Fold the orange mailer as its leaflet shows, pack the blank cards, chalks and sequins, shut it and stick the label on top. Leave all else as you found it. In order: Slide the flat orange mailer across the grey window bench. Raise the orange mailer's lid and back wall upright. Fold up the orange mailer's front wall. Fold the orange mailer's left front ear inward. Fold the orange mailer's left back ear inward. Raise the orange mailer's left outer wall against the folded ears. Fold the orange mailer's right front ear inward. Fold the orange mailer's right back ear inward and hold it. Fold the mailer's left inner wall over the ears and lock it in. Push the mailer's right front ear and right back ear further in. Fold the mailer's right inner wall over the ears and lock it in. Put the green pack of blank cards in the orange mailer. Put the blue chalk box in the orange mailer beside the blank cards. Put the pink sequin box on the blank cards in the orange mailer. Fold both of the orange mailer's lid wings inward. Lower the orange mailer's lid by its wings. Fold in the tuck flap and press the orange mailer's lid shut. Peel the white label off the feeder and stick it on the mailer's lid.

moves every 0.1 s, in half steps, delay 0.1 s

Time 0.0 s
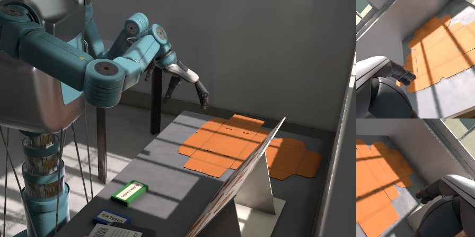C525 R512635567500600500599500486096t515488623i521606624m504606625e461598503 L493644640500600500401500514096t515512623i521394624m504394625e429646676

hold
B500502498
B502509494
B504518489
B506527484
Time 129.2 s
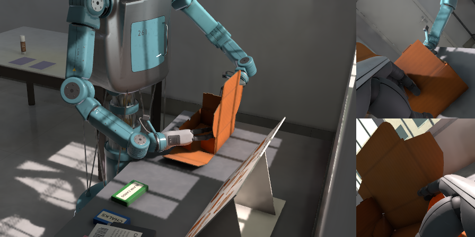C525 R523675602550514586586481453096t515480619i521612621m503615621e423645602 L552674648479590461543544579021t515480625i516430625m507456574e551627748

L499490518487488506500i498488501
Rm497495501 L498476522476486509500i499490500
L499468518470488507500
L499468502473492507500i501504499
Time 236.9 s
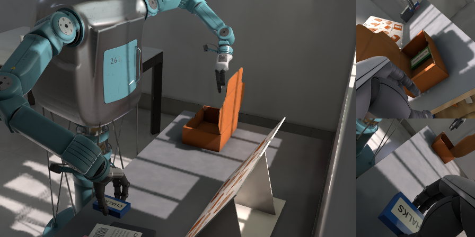C525 R467670490511599494544500590045t515516624i521575625m504576625e397609506 L551663675507599489514509598017t515476624i515431625m506456574e509585748

R546458575
R552476588
R553484593e517508499
R555484594501498498500
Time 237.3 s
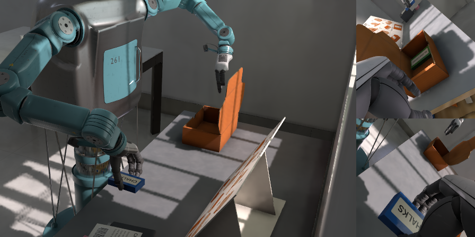C525 R478664507511599494544500590045t515516624i521575625m504576625e398609506 L551663675507599490514509599017t515476624i515431625m506456574e509585748

R556484593
R556486593
R554484592502498501500
R553484593
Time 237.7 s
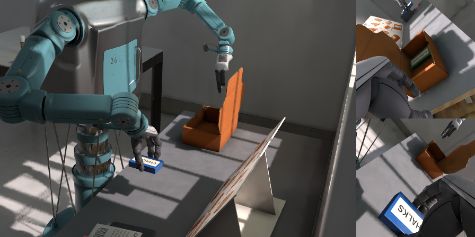C525 R489661526511599495542500591045t515516624i521575625m504576625e407614506 L551663675507599490514509599017t515476624i515431625m506456574e509585748

R553486593
R552488595
R551488597
R547490599501498498500
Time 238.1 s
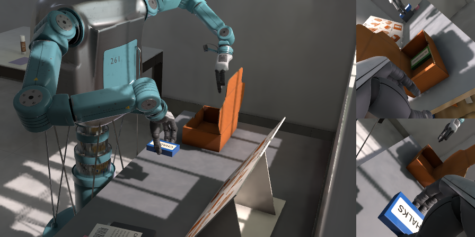C525 R500658546510599495542500591045t515516624i521575625m504576625e420621509 L551663675507599490514509599017t515476624i515431625m506456574e509585748

R543492599
R542494600e572518528
R542494600
R542496600
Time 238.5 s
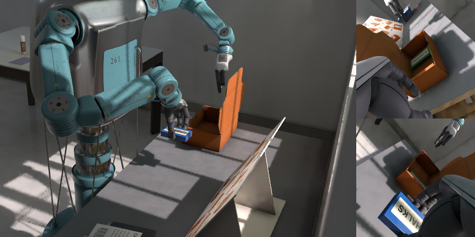C525 R510657567511599495541500591045t515516624i521575625m504576625e436625515 L551663675507599490514509599017t515476624i515431625m506456574e509585748

R542496600500498500500
R542496600
R543498599
R547502596
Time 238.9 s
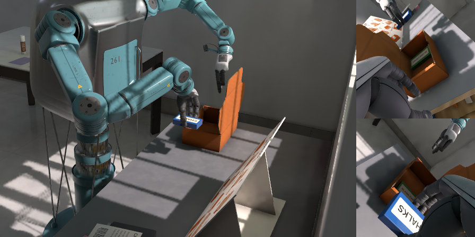C525 R519656587510599495540500591045t515516624i521575625m504576625e452628526 L551663675507599490514509599017t515476624i515431625m506456574e509585748

R551506594
R552510595501498498500
R552512595
R553512593
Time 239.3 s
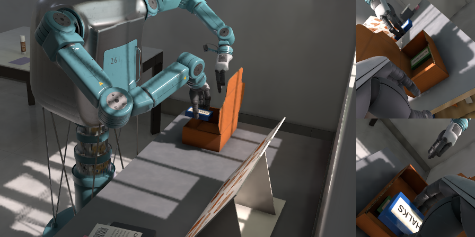C525 R530658607511599495540500592045t515516624i521575625m504576625e466629541 L551663675507599490514509599017t515476624i515431625m506456574e509585748

R554514592
R555512594501498498500e552476581
R549522586e548462567
R538538568e536464552
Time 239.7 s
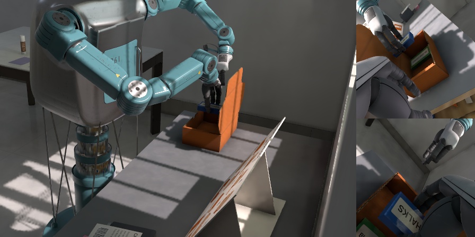C525 R541662626510599495539500592045t515516624i521575625m504576625e477624557 L551663675507599490514509599017t515476624i515431625m506456574e509585748

R527538540e521478534
R513522517e508492514
hold
hold
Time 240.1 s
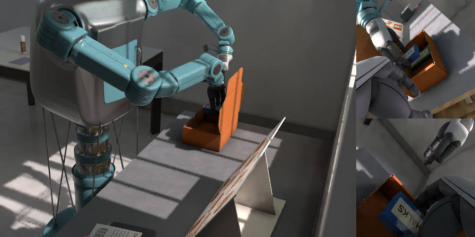C525 R544667632511599495539500592045t515516624i521575625m504576625e480621562 L551663675507599490514509599017t515476624i515431625m506456574e509585748

hold
R501524498e498502499
R501548498e499502502
R498558499e499502502
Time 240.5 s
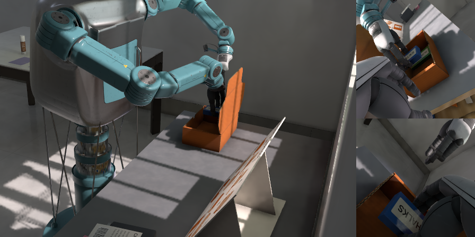C525 R544671631511599496539500592045t515516624i521575625m504576625e479621562 L551663675507599489514510599017t515476624i515431625m506456574e509585748

R498556499e500504504
R500552500e497510510
R500546500
R499536502
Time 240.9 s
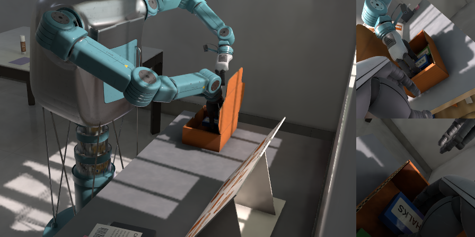C525 R544682631511599496539500592045t515516624i521575625m504576625e479623564 L551663675507599489514509599017t515476624i515431625m506456574e509585748

R500528500
R500516500
hold
hold
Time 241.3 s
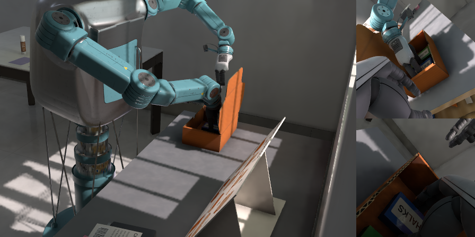C525 R544686631511599496539500592045t515516624i521575625m504576625e478625565 L551663675507599489514509599017t515476624i515431625m506456574e509585748

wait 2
Rt500510499i500493499m500496499
Rt501500500i500499500m500499500
Rt500499500i500501500m500501500
Rt500499500i500502500m500502500
Rt500499500i500502500m500503500
Rt500498500i500503500m500503500
Rt500493500i500508500m500508500
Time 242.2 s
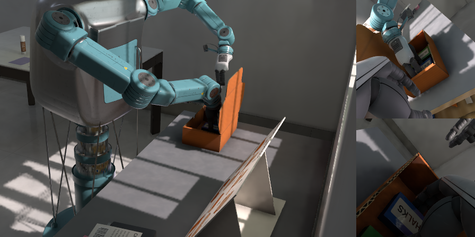C525 R544686631511599496539500592050t515513624i521578625m504578625e478625565 L551663675507599489514510599017t515476624i515431625m506456574e509585748

Rt500495500
Ri500505500
Rm500503500
hold
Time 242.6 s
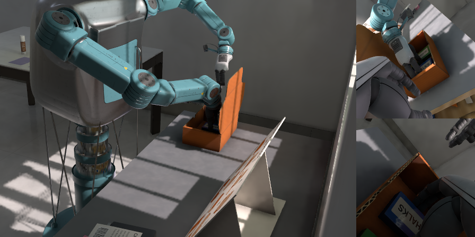C525 R544686631511599496539500592063t515508624i521585625m504586625e478625565 L551663675507599489514510599017t515476624i515431625m506456574e509585748

Rm500502500
Rm500502500
hold
R500480500
R500444500
R501416498e517458473
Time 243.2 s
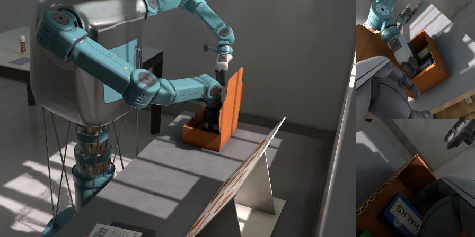C525 R544681631511599496539499592064t515508624i521585625m504587625e479623563 L551663675507599489514510598017t515476624i515431625m506456574e509585748

R498408499m500499500e523440470
R488422481e514446454
R470448449498500499500
R454472421
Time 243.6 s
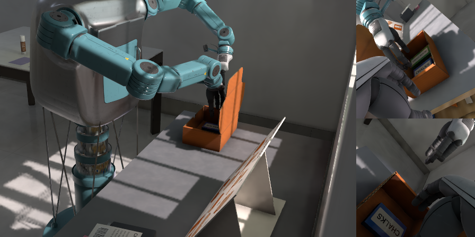C525 R541665627512599495539500592064t515508624i521585625m504587625e480613553 L551663675507599489514510598017t515476624i515431625m506456574e509585748

R446488408
R443496405500500500500
R443500405498500499500
R443500405
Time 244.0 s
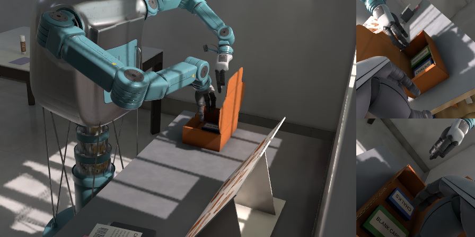C525 R530663608514599494539500592064t515508624i521585625m504586625e469614533 L551663675507599489514510598017t515476624i515431625m506456574e509585748

R443502405498500499500
R444502403
R447504402500500500500
R448504401498498499500
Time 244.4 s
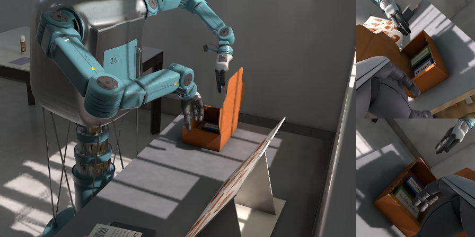C525 R520663590515599494539500592064t515508624i521585625m504586625e457613521 L551663675507599489514510598017t515476624i515431625m506456574e509585748

R450504402
R450504402498500499500
R451504400
R451504400
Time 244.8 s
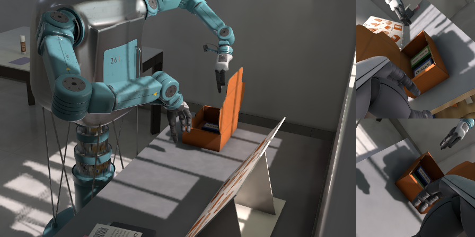C525 R507664567516598493539500592064t515508624i521585625m504586625e434610507 L551663675507599489514510598017t515476624i515431625m506456574e509585748

R450504402499500497500
R450504402
R450502402
R451504400498500499500
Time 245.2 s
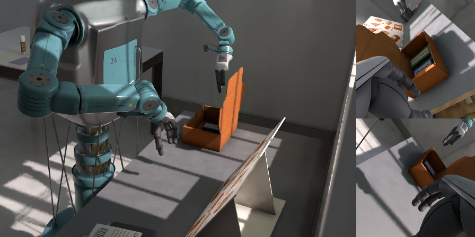C525 R497665547518598493539499592064t515508624i521585625m504586625e416605503 L551663675507599489514510598017t515476624i515431625m506456574e509585748

R451504400
R450504402498500499500
R450504402498500499500
R452504403498500499500
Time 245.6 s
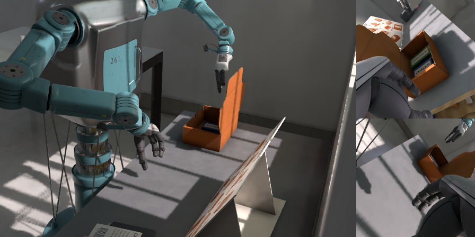C525 R486665526519598492539500592064t515508624i521585625m504586625e402601503 L551663675507599489514510598017t515476624i515431625m506456574e509585748

R453502401498500499500
R450502402498500499500
R450504402498500499500
R450504402498500499500e482486503
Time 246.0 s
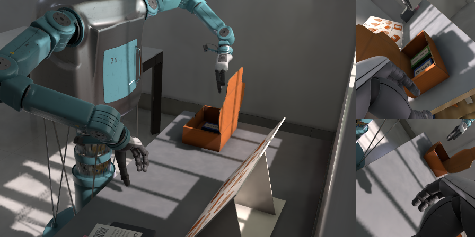C525 R476666506521598492539500592064t515508624i521585625m504586625e395597504 L551663675507599489514510598017t515476624i515431625m506456574e509585748

R451504400499500497500e493488500
R451502400
R450504402497500498500
R448504405
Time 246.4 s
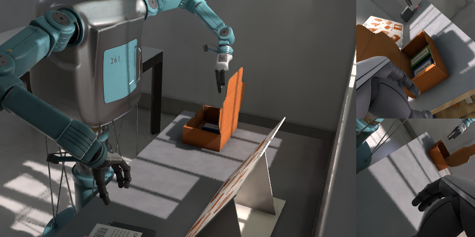C525 R465666485523597491539499592064t515508624i521585625m504586625e395596504 L551663675507599489514510598017t515476624i515431625m506456574e509585748

R446502404498500499500
R449510411498500499500
R455524424
R468526448
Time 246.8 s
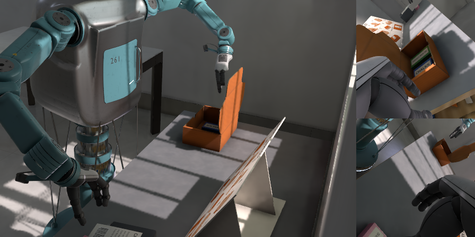C525 R454669467524597491539499592064t515508624i521585625m504586625e401600503 L551663675507599489514510598017t515476624i515431625m506456574e509585748

R485516475
hold
hold
hold
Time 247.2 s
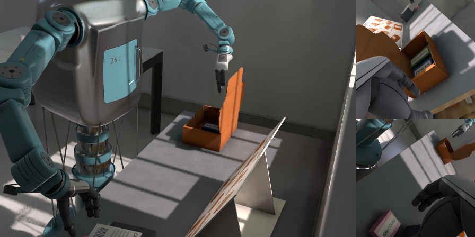C525 R452671464524597490539500592064t515508624i521585625m504586625e405602503 L551663675507599489514510599017t515476624i515431625m506456574e509585748

R504526498500506500500t500497500i500503500m500503500
R506550494500510500500
R505558496m500502500
R504552498498504499500i500501500
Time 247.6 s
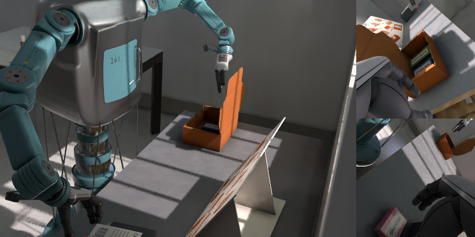C525 R453678463523597490542499591069t515505624i521588625m504589625e409607504 L551663675507599489514509599017t515476624i515431625m506456574e509585748

R503548499
R500542500
R500528500
hold
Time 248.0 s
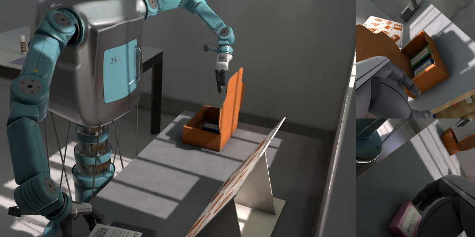C525 R454687463524596489543500590069t515505624i521588625m504589625e415612505 L551663675507599489514509599017t515476624i515431625m506456574e509585748

hold
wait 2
Rt500503500i500497500m500497500
Rt500505500i500495500m500495500
Rt500505500i500495500m500495500
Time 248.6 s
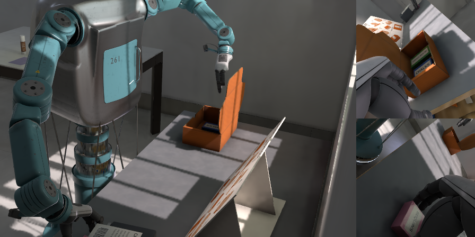C525 R454687463524597489543500590066t515506624i521587625m504587625e416612505 L551663675507599489514509599017t515476624i515431625m506456574e509585748

Rt500505500i500495500m500495500
Rt500504500i500495500m500495500
Rt500504500i500495500m500495500
Rt500504500i500495500m500495500
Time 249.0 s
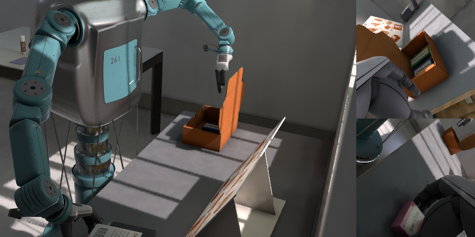C525 R454687463524597489543500590054t515512624i521580625m504581625e416612505 L551663675507599489514510599017t515476624i515431625m506456574e509585748

Rt500504500i500495500m500495500
Rt500504500i500495500m500495500
Rt499500500i500499500m500499500
Rt500508499i500496499m500498499
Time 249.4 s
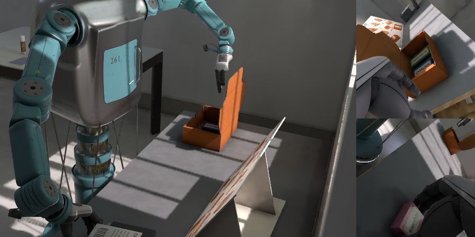C525 R454687463524597489543500590047t515514625i521576626m504576626e416612505 L551663675507599489514510599017t515476624i515431625m506456574e509585748

Rt501516498i500492499m500496499
Rt502521496i500488498m500494498
hold
Rt501520496i500486497m500491498
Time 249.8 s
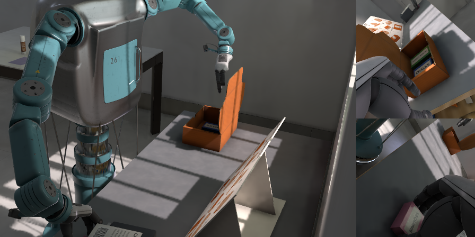C525 R453687463524597489543500590045t515516624i521575625m504576625e416612505 L551663675507599489514510598017t515476624i515431625m506456574e509585748

hold
hold
hold
R500496500
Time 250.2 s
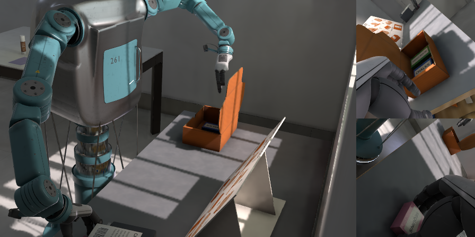C525 R454687463524597489543500590044t515516624i521575625m504575625e416612505 L551663675507599489514510599017t515476624i515431625m506456574e509585748

R500474500
R500444500
R501416503e438440486
R504404512
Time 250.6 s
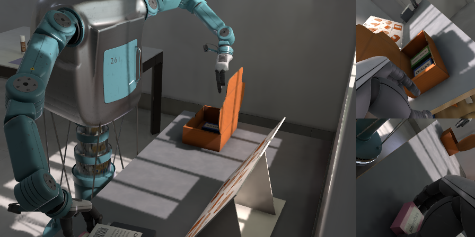C525 R454679463523597488543500590044t515516624i521575625m504575625e407605504 L551663675507599489514510598017t515476624i515431625m506456574e509585748

R520426545
R537458578502498501500
R547480599
R552488604501498498500
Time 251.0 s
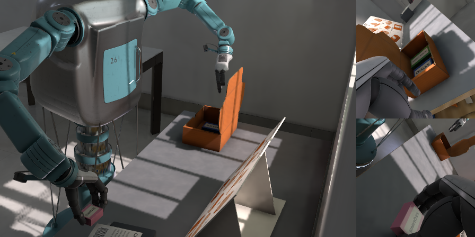C525 R459666474522597488543501590044t515516624i521575625m504575625e394596504 L551663675507599489514510598017t515476624i515431625m506456574e509585748

R551494606
R549494605
R549494605
R551494606503498499500
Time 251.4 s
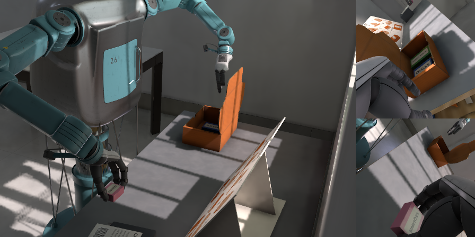C525 R469665495523597488543501590044t515516624i521575625m504575625e390594505 L551663675507599489514509599017t515476624i515431625m506456574e509585748

R552496604
R553496602
R555498601501498498500e537516492
R556498600e547518491
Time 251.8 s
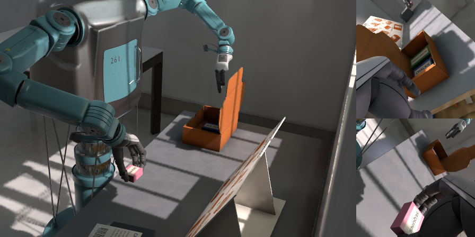C525 R480664517523597489542500591044t515516624i521575625m504575625e395597504 L551663675507599490514509599017t515476624i515431625m506456574e509585748

R557498598
R556500600
R556498600
R556498600500498500500
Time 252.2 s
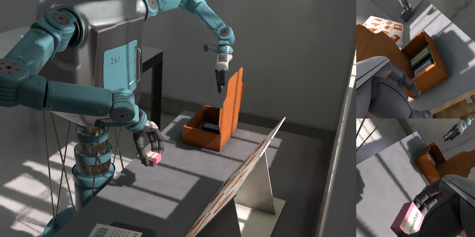C525 R491664535523597489541500591044t515516624i521575625m504575625e404601503 L551663675507599489514509599017t515476624i515431625m506456574e509585748

R556500600
R556500600e588526514
R555500599e591524520
R555498599e593526528
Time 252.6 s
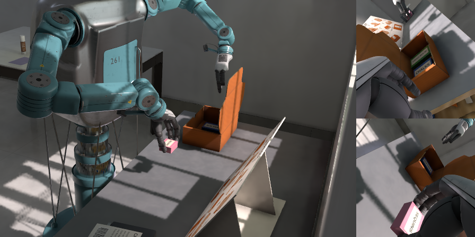C525 R504664558523597489540501591044t515516624i521575625m504575625e427608505 L551663675507599490514509599017t515476624i515431625m506456574e509585748

R556500600e595528537
R557498598501498498500
R556496600
R556494600
